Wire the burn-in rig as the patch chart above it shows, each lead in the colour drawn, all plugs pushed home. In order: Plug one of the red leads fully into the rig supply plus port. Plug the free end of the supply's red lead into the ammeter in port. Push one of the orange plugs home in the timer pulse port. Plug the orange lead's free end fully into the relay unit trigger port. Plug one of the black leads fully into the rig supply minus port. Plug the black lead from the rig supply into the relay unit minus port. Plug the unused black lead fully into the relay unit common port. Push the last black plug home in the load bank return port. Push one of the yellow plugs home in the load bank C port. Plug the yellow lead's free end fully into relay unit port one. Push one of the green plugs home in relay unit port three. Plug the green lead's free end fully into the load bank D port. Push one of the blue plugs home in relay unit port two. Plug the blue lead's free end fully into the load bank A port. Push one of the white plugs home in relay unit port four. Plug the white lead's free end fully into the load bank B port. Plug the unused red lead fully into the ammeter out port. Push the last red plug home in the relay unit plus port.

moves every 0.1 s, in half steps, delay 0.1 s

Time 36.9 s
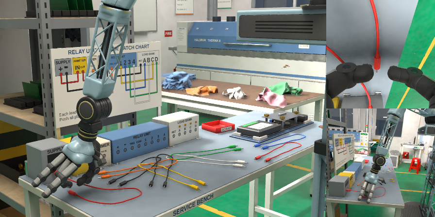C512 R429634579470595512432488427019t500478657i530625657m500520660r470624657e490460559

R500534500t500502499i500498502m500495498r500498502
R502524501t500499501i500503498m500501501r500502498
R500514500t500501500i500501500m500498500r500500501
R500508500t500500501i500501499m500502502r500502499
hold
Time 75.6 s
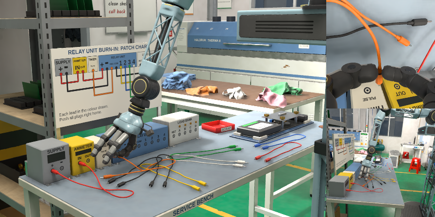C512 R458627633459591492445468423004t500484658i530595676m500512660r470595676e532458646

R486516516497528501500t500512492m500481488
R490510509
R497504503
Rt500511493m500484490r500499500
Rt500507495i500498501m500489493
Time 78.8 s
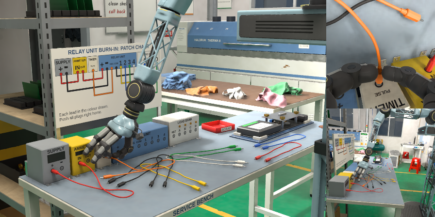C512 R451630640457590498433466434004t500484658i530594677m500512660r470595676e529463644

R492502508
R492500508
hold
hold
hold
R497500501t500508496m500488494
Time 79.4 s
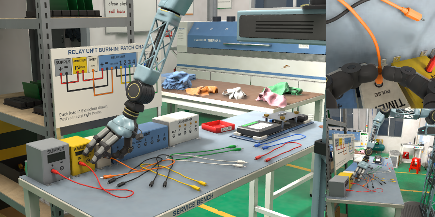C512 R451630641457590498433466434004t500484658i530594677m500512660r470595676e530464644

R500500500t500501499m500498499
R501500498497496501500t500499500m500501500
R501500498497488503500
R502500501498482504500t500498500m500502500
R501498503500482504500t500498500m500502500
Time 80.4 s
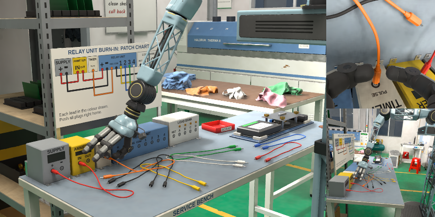C512 R451630640455589491443463426017t500478658i530608670m500518660r470609669e538468651

R500500500500498500500i500512491r500511491
R499502502500496500500i500510492r500506495
R497506501499494502500i500506494r500505496
R497510501499492502500
R498510499499492502500i500502498r500503497
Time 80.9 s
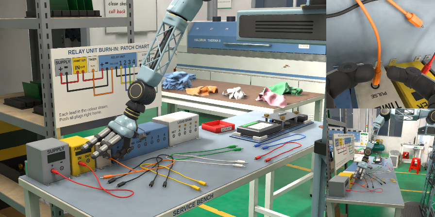C512 R450631640454588489446463425016t500479658i530622659m500519660r470622659e539469652

R500506500i500505496
R500502500i500505496r500503497
hold
Rt500504500m500496500r500503497
Rt500505500m500495500
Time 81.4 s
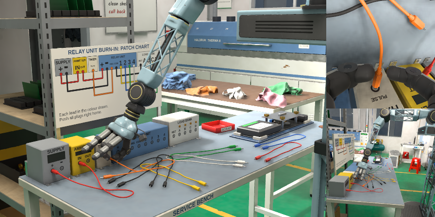C512 R450632640454588488448462423016t500479658i530624658m500519660r470622659e541472653

Rm500495500
Rt500504500m500495500r500503497
Rt500499499m500494499
Rt500503497i500499500m500493496r500502498
Rt500507495i500496504m500488492r500498502
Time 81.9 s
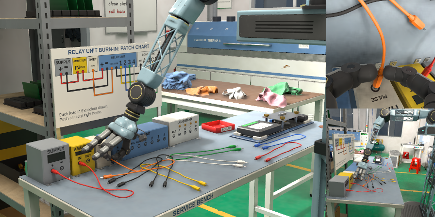C512 R450632640454588488448462423007t500483659i530623658m500513661r470621660e541472653

Rt500510494i500492506m500487491r500494505
Rt500510495i500492506m500486492r500492506
Ri500492506m500485492r500492506
Rt500510495i500492505m500484491r500494504
Rt500511494i500493505m500483490r500495503
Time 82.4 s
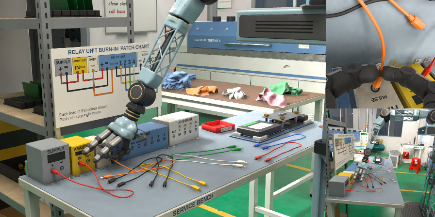C512 R450632640454588488448462423003t500485657i530612667m500511659r470612668e541472653

R497498503i500495503m500482490
R496498505t500512494i500496502m500481489r500497502
R494498508t500513493i500499500m500481488r500496502
R493496512i500499500m500480487r500497502
R489496515t500514492i500497501m500479487
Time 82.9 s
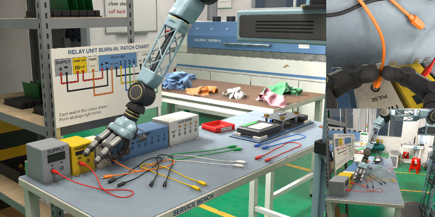C512 R450632641455588487448462423002t500485658i530605672m500511660r470605672e541473654

R488496517i500496502m500478486r500498501
R488496517t500514491i500496502m500477485r500499500
hold
Rt500515490i500497501m500476484r500497501
Rt500516490i500497501m500475483r500495502
Rm500474483r500494503
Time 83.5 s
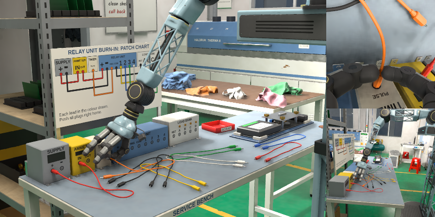C512 R450632642455588487448462423002t500486658i530599674m500511660r470603673e541473654

Ri500499501
R495498507t500510493i500506497m500482488r500505498
R498498504t500499497i500519489m500497496r500518489
R499498502t500491500i500520487m500509500r500520487
R502498501t500490500i500516489m500511500r500517488
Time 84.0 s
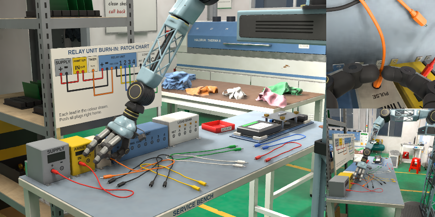C512 R450632642454588488448462423003t500485658i530604671m500512660r470604672e541473654

R503498499t500491501i500512491m500511501r500512491
R504498495t500496501m500505501r500508494
R506494496m500501500
R511486494500496500500m500499500
R519474482503480497500
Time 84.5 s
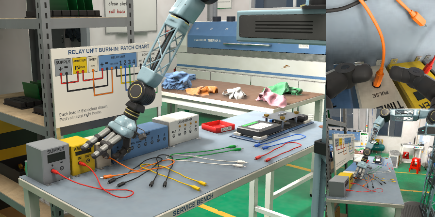C512 R450631642454588488448462423023t500476658i530625657m500523660r470625657e541472654

R526468466509464495500
R520476445516450494500
R512488433521442492500
R503500425520440494500
R499504428518446495500e435480443
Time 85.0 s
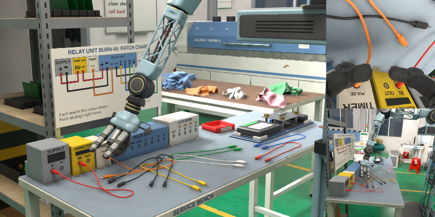C512 R455626632462591483475472407023t500476658i530625657m500522660r470624658e537463650

R500508441511464496500e453492458
R498504460505482498500e474496475
R500504480e492500492
Re497498497
hold
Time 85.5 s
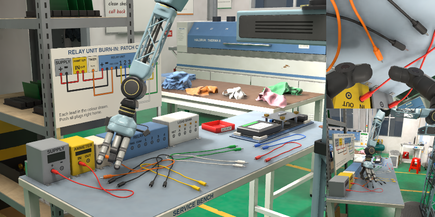C512 R455627619469593482501481402022t500476658i530625657m500522660r470624658e528460642

hold
hold
R500512500502498501500
R499528497506496501500
R500544496509496500500
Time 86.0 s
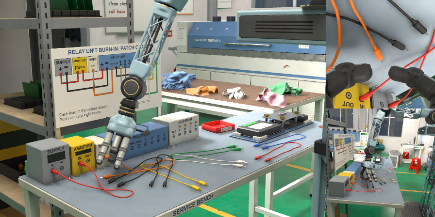C512 R455628619469593482501481402022t500476658i530625657m500522660r470624658e528461642

R497548497511496500500
R500542500
R502532501
R502522501
R501516498
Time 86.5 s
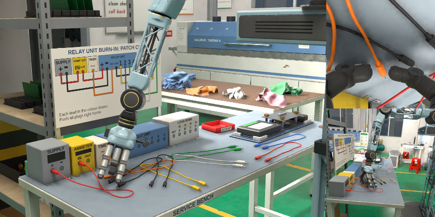C512 R454638619470594487504487401022t500476658i530625657m500522660r470624658e521467635

R501508498500494500500
R500504500500490500500
R501502503500492500500t500501499
R499502502
R500504500
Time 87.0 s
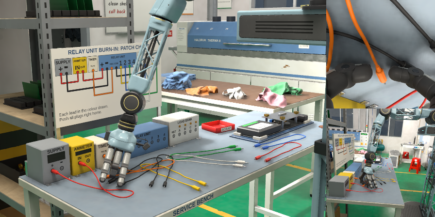C512 R455640619470594486508488401022t500476658i530625657m500522660r470624658e522470636

R500506500
Rt500501500m500499500
Rt500504501m500496501
hold
Rm500496500
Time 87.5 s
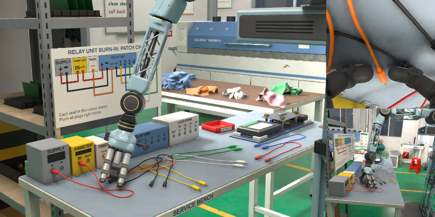C512 R454641619470594486508488401019t500478657i530625657m500520660r470624658e522471637

Rt500503501m500495500
Rt500503501m500495500
Rm500495500
Rt500503500m500495500
Rt500504500m500495500
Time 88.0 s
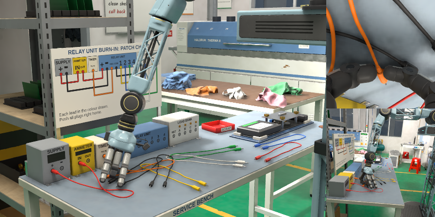C512 R454641619470594486509488401007t500483658i530625657m500513660r470624658e522470636

Rt500501499m500496498
Rt500506497i500497503m500488493r500497502
Rt500511494i500493506m500481488r500494505
Rt500512493i500491508m500480487r500491507
R501502498i500492506r500493505
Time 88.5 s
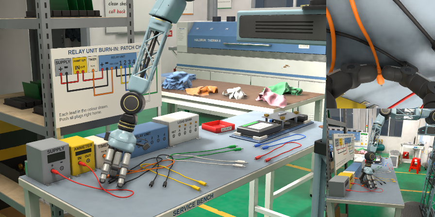C512 R454641619470594486509488401005t500483658i530622660m500511660r470618663e522470636

R501500498i500492506m500481488r500495503
R501494498i500493505r500499501
R500486500497500501500t500513493r500501499
R500474500494500499500t500512493m500483489
R499464502487500499500t500508495i500500499m500488493r500501499
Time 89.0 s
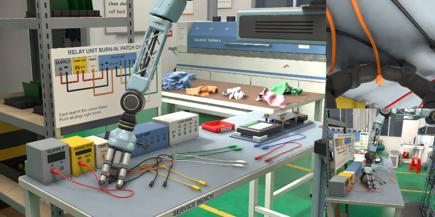C512 R455639618470594485509487401004t500483658i530607671m500511660r470606672e522469637

R499462502485498500500t500507496m500489494
R501466503485498500500t500508495m500487493
R500476500t500510495m500485492r500505497
R498486499t500511494i500506496m500484491
Rt500508496i500506496m500489494
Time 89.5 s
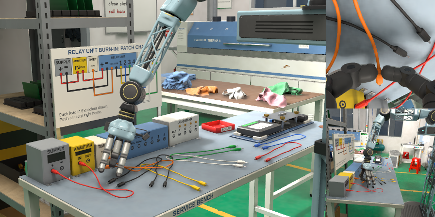C512 R455631619471593476509478403004t500483659i530601674m500511661r470603674e534469648

Rt500507496m500490494
Re492494492
hold
hold
hold
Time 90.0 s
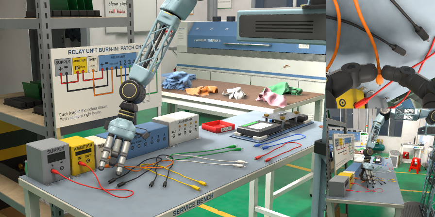C512 R454631618471593476509477403004t500483659i530602674m500511661r470607671e533468648

R507482494500504500500
R515462491500508500500
R541442507498524499500
R565438535495542498500
R582458571493558497500t500508495m500488493
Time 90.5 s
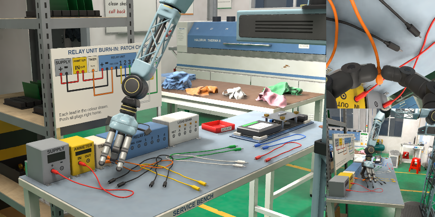C512 R458625618469593477502477403004t500483659i530602674m500511661r470607671e533460647

R584488596490566498500t500509494m500486492
R580514607487570499500t500510494m500485491
R574524611487570501500t500512493m500483489
R561530610490564502500t500513492m500481488
R545534605495554502500m500480487
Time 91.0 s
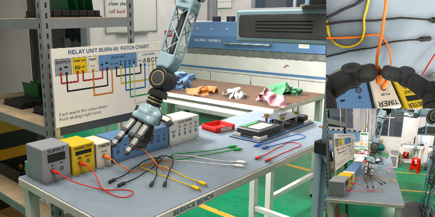C512 R477621641461591489449469420004t500483659i530602674m500511661r470607671e549452657

R519534585497536501500
R498532558499520502500
R488522532500508500500
R489512515t500512492m500482489
R494504504t500513491m500480487
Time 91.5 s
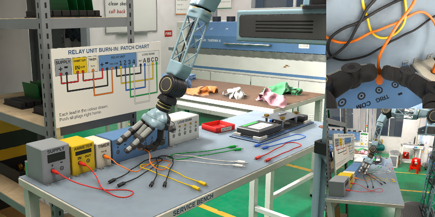C512 R482629660458591498429465439004t500483659i530602674m500511661r470607671e557461663

R498502499502500501500t500510494m500485491
R500500500t500507496i500505497m500490495
hold
Rm500490494
hold
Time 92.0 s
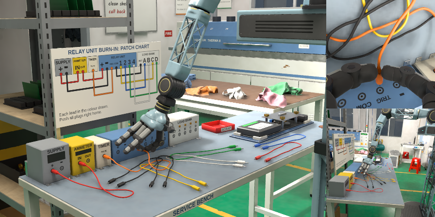C512 R481630661458591499429466439004t500484659i530604673m500511661r470607671e556461663

hold
R496496505
R492494509
R489496510
R490500509
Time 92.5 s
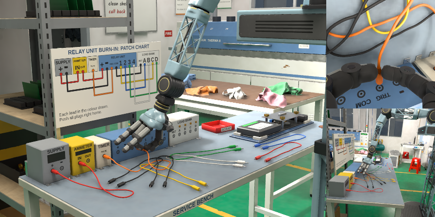C512 R480629662458591499429466439004t500484659i530606672m500511661r470607671e556461663

R490502509
R490504509
R492504508
R492502508501498503500
R494500508
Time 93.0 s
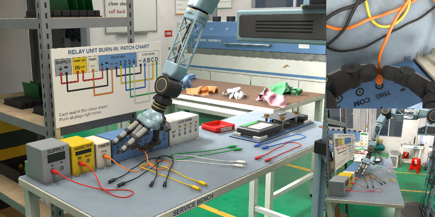C512 R478630664458591499429466439004t500484659i530606672m500511661r470607671e555463662

R495500507
R494498508
R492498509t500508495i500502499m500488493
Rt500509494m500486491
Rt500510493m500484490
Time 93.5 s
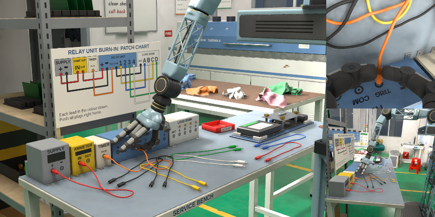C512 R477630665457590498430465437004t500484659i530607671m500511661r470607671e557464663

Rt500511493m500483489
Rt500513492m500481488
Rm500480487
R495500507
R496500505
R495500507
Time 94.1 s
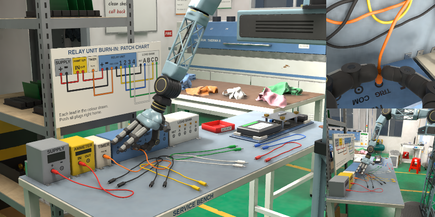C512 R477630665457590498430465437004t500484659i530608671m500511661r470607671e557464663

R492500509
R491500511
hold
hold
hold
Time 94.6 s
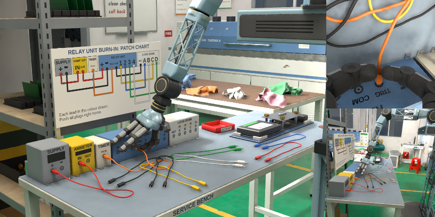C512 R476630665456590498431465436004t500484659i530608670m500511661r470608671e558465664

R497498503t500507496m500489494r500501500
R500498500t500501500m500499500
R500500500500498500500t500499500m500501500
R500500500499490502500
R502500501498482504500t500498500m500502500r500501500
R502498501498478504500t500497500i500504497m500504500r500504497
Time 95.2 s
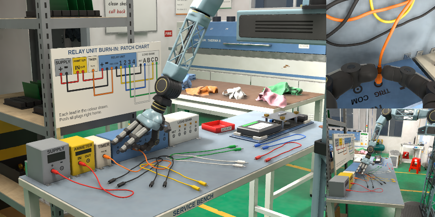C512 R476630665456590497434465434005t500483659i530608670m500511661r470607671e560466665

R502500501499484502500t500495499i500509493m500507499r500509494
Ri500513490r500512491
Rt500498499i500511491r500511491
Ri500508493r500509492
Ri500505496r500506495
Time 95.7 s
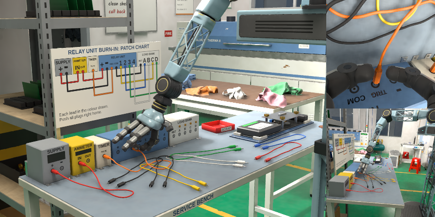C512 R476630665455589491442464427016t500478658i530619662m500518660r470618663e566469668

R500500500499498502500r500504497
R498502499499494502500
R498508499499492502500
R496512498499490502500t500501500
R495512498499492502500
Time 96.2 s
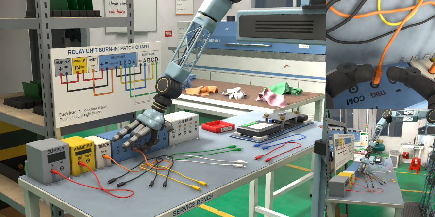C512 R476631665455589490445463425017t500478658i530624657m500519660r470625657e568471669

Ri500500499
hold
Ri500501499
Rt500503500m500497500
Rt500505500m500495500
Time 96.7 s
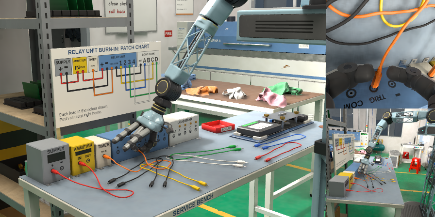C512 R476632665454588488448462424016t500479658i530624657m500519660r470625657e570475669

Rm500495500
Rt500504500m500495500
Rt500498500m500495500
Rm500498500
Rt500505497i500497503m500491495r500498501
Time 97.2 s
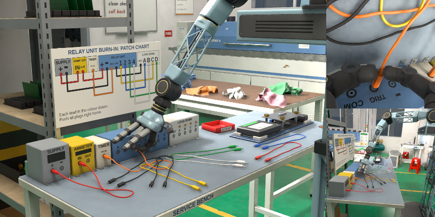C512 R476632665454588488448462424006t500483658i530625657m500513661r470625657e570475669

Rt500513493i500493506m500483489r500495504
Rt500517490i500493506m500477483r500493506
Rt500517490i500492506m500476483r500492506
Ri500492506r500492506
Ri500492506r500492506
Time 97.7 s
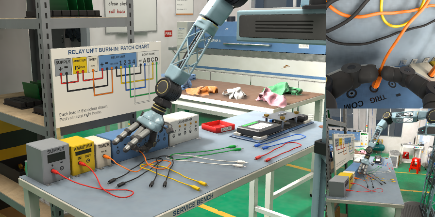C512 R476632665454588488447462424003t500484657i530617663m500510659r470618663e570475669

Rt500517490i500492505m500475483r500492505
Ri500492505r500492505
R499498502i500492505r500492505
R499498506i500492505m500474482r500492505
R498498510
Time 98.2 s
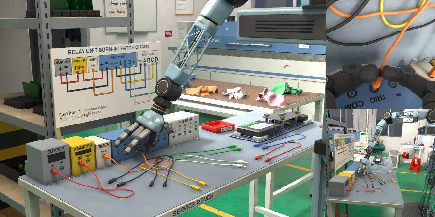C512 R476632665454588488447462424002t500485658i530605671m500511660r470605671e570475669

R494496513
R491496516
R488494517
R488494517
hold
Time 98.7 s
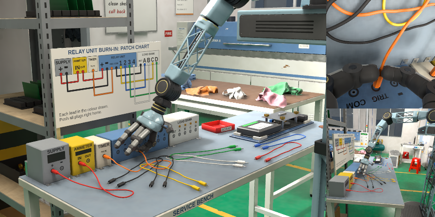C512 R476632666455588487448462424002t500486658i530599675m500511660r470599675e571475669

hold
hold
R497498507t500515491i500503498m500476484r500502498
R498498504t500505496i500512493m500489492r500512493
Rt500495499i500519487m500505498r500520487
R501498503t500491501m500511500r500520486
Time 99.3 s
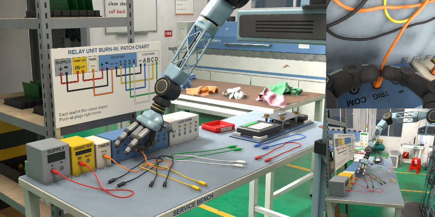C512 R475632667455588487448462424002t500486658i530603673m500511660r470603673e571475669

R502498501t500490501i500511492m500511501r500514488
R506498496i500509492m500509501r500508493
R509492495t500497500m500503500
R513480495500496500500
R520456489500484500500m500499500
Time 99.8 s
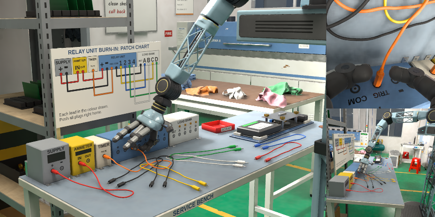C512 R476631667454588488448462424024t500476658i530623658m500523660r470624657e571474670

R521438477502468501500
R504440451504450500500e512460503
R480456426506436496500
R463476416508428497500
R463488416508428497500
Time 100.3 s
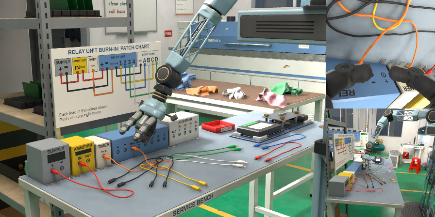C512 R478619657460589477474465410023t500476658i530624657m500522660r470625657e574465670

R469496421509428500500
R467498422511430500500
R466502419510430502500
R465502421510430502500
R466506419507430503500
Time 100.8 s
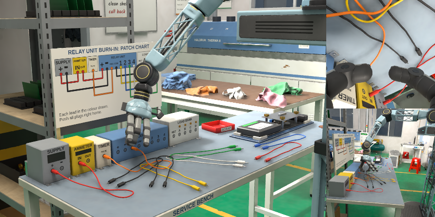C512 R469618637479592466533474409023t500476658i530624657m500522660r470625657e561469665

R463512411507430505500
R461528409505436504500
R464538412503444503500
R474538436502466501500
R485528465502486501500
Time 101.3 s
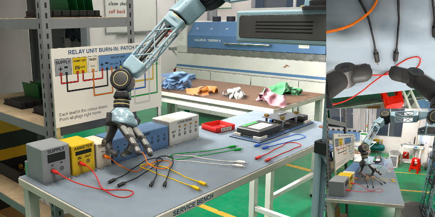C512 R461623615497593464579480442023t500476658i530624657m500522660r470625657e545478656

R496516489
hold
R500500500
hold
hold
